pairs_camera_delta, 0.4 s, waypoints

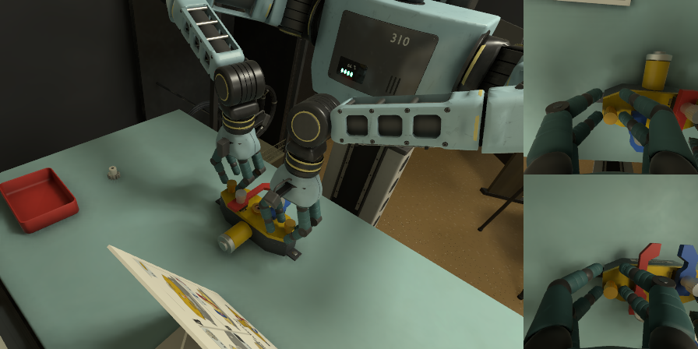R -52 8 701, -6 74 68, 79 45 -42, 21, tips 19 -18 131, 19 19 131, -19 19 131, -19 -19 131. L 44 97 607, -16 81 57, -79 -45 42, 21, tips 19 19 131, 19 -19 131, -19 -19 131, -19 19 131. Base. Camera 524, 12 -78 -62

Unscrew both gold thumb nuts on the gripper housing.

R: position x=+2 y=+1 z=+0 rotation rx=-0.6 ry=+4.9 rz=+3.9 grip=-13 thumb thumb_x=+0 thumb_y=+6 thumb_z=+0 index index_x=+0 index_y=-7 index_z=+0 middle middle_x=+0 middle_y=-4 middle_z=+0 ring ring_x=+0 ring_y=+4 ring_z=+0 | L: position x=-1 y=-1 z=+1 rotation rx=-0.7 ry=+4.5 rz=+4.1 grip=-12 thumb thumb_x=+0 thumb_y=-6 thumb_z=-1 index index_x=+0 index_y=+7 index_z=-1 middle middle_x=+0 middle_y=+7 middle_z=-1 ring ring_x=+0 ring_y=-8 ring_z=-1 | base forward=+0 left=+0 turn_left=+0.0
